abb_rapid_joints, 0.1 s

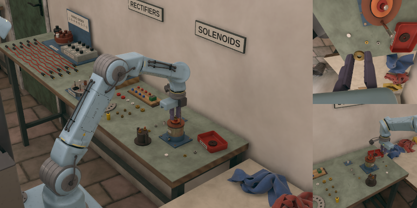R joints -5 32 -4 84 -19 77 69, 611 27 170, -1 0 -100, 100 0 -1, 21. Torso joints 488. Camera -399 -1164 1080, 53 70 -48, 79 -61 -1
MoveAbsJ [-5.4,31.5,-4.1,83.9,-19.4,77.0,69.2], vmax, fine, tool0;
g_MoveTo 20.8;
Set_torso [487.9];

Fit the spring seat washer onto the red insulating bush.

MoveAbsJ [-8.0,35.0,-4.2,73.1,-22.5,86.0,68.7], vmax, fine, tool0;
g_MoveTo 14.4;
